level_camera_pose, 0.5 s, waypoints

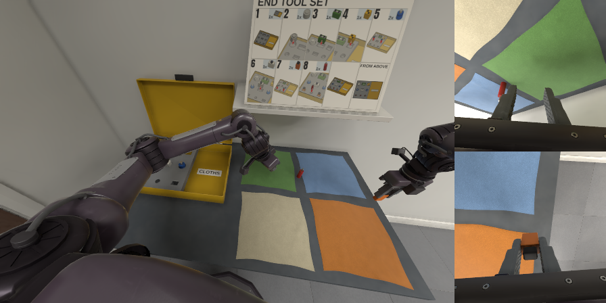R 587 520 288, 0 100 1, 100 0 1, 25. L 174 488 408, 43 85 30, -57 0 82, 40. Base. Head 22 45. Camera 608, 0 71 70, 100 0 0
R647630322500600501600500501025 L543622352543585530443500582040 B500500500 E500500

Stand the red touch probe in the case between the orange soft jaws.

R641622311500600500600500494017 L585629356542585532440500580040
